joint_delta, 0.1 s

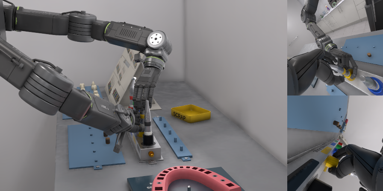R joints 60 46 -98 95 31 10 -44, 544 -68 55, 84 35 -41, -38 93 1, 20, tips 13 23 104, 22 57 106, 7 54 105, -8 34 48, -18 34 44. L joints 82 -2 -95 40 126 -79 -92, 542 -70 131, 0 0 -100, 60 80 -1, 46, tips 14 -10 104, 18 -69 105, 3 -68 104, -11 -67 103, -24 -69 92. Torso joints 809. Base. Camera 329 -1433 514, 15 96 -25, 99 -16 -3

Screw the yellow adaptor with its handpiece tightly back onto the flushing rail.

R495505504507499494495485t506539478i494473488m497479488r500501499l500501499 L501501500503500501502502t500502500i500500500m500499501r500498500l500498500
